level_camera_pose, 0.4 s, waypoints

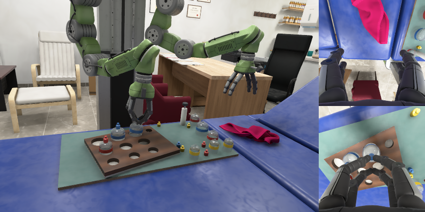R -57 331 742, -7 100 -4, 98 8 19, 3, tips 19 -9 146, 18 10 146, -18 7 146, -18 -4 146. L 406 248 965, 0 100 0, -92 0 -38, 126, tips 18 74 147, 18 -74 147, -18 -74 147, -18 74 147. Base. Camera 1134, 3 34 94, 100 -7 0
R486583435493600496598508519003t500500500i500500500m500500500r500500500 L602562491500600500408500462126t500500500i500500500m500500500r500500500 B500500500

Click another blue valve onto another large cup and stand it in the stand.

R484584434500600500598500519000t500512494i500481491m500483491r500518490
